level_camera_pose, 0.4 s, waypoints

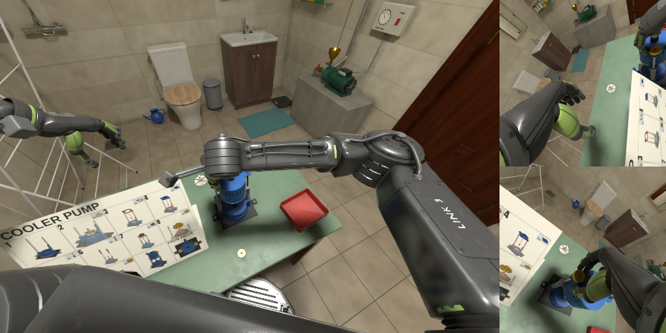R -104 422 294, 0 100 0, -42 0 91, 33, tips 15 22 125, 24 71 126, 6 71 125, -10 40 66, -22 39 60. L -374 324 315, 0 100 -1, -43 0 -90, 60, tips 15 -9 125, 21 -85 126, 4 -84 125, -12 -85 122, -27 -87 109. Base. Head 11 50. Camera 662, 0 77 64, 100 0 0
R474605324500600500458500591033t500500500i500500500m500500500r500500500l500500500 L406581329500600499457500410060t500500500i500500500m500500500r500500500l500500500 B500500500 E500500

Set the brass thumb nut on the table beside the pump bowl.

R473605323500600500458500591033m500501500l501500499 L406581329501600499457500410060
